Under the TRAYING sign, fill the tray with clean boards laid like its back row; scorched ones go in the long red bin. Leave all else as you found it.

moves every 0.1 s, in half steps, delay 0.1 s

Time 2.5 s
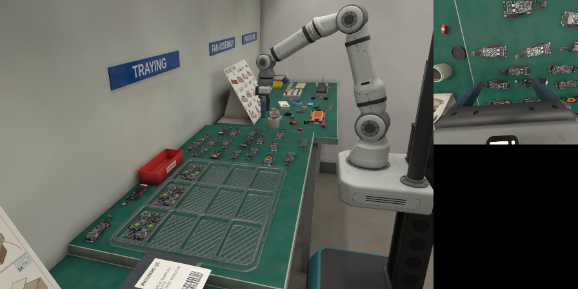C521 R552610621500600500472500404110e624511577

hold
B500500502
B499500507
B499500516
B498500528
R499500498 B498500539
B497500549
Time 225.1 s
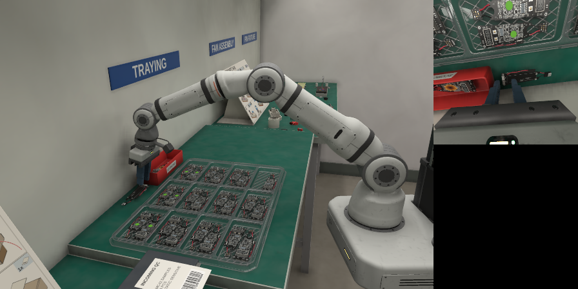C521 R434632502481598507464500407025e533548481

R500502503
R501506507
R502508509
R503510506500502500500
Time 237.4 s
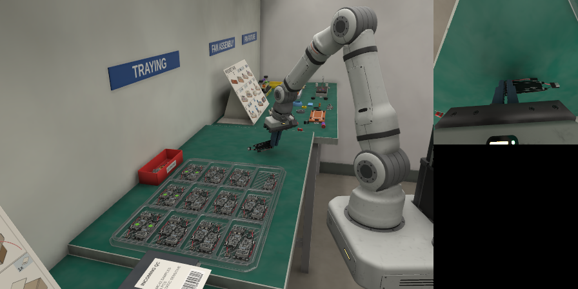C521 R554631576484594530412500453005e596513497

R481520536562500533500
R486518529551500527500
R489516523537500520500
R494510514522500513500
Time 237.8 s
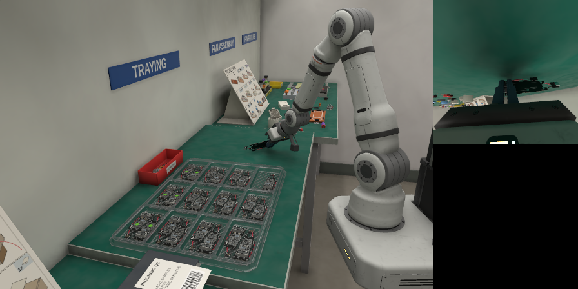C521 R551634583465567566412500453005e594515502

hold
hold
hold
R499500501500500500519
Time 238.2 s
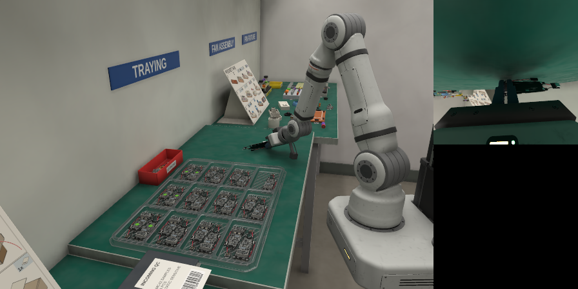C521 R550635585462558572412500453005e592518506

hold
hold
hold
hold
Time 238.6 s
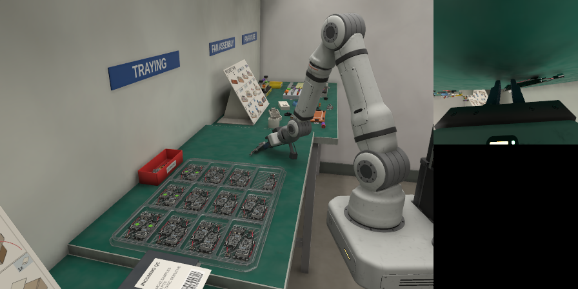C521 R550636585462558572412500453024e592518506

hold
hold
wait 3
R502500496
R506498489
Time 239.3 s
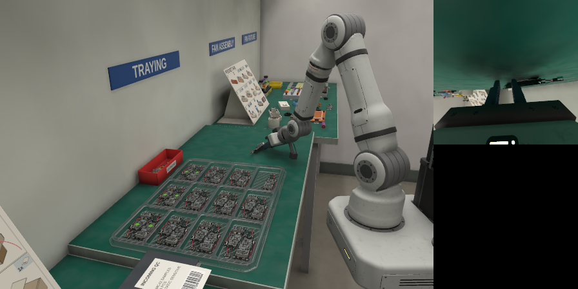C521 R550636585462558572412500453024e592518506

R510496481
R513494478
R513496475
R513496478
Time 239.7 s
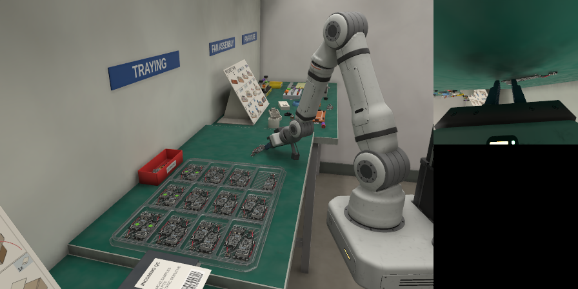C521 R551635582462558572412500453024e593517504

R508494482495500497500
R499490496484500491500
R493486507468500483500
R486484515453500475500
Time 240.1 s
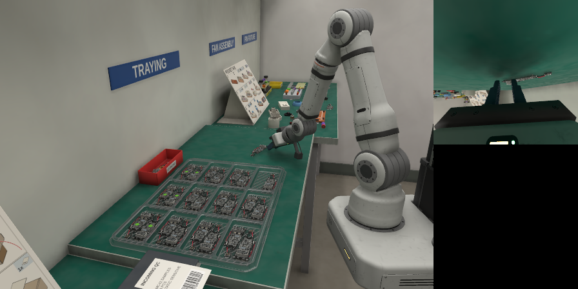C521 R553633579464565567412500453024e595514498

R485484516442496469500
R484486515438490464500
R485492513438482464500
R487496512443470463500
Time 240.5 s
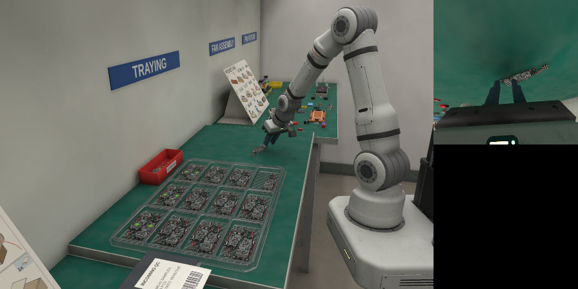C521 R550631582477588541413500450024e595514499

R487502512449464465500
R490504509463468471500
R494504505476478479500
R499502501488490489500
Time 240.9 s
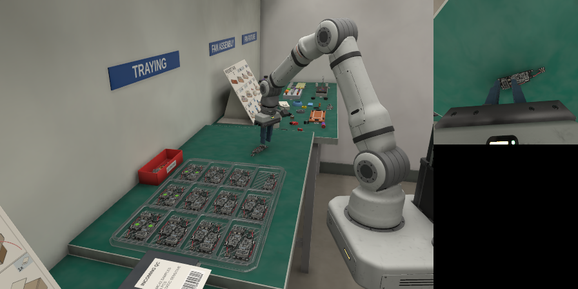C521 R547631584496600505426500433024e588522512

hold
hold
hold
R494506511500474500500
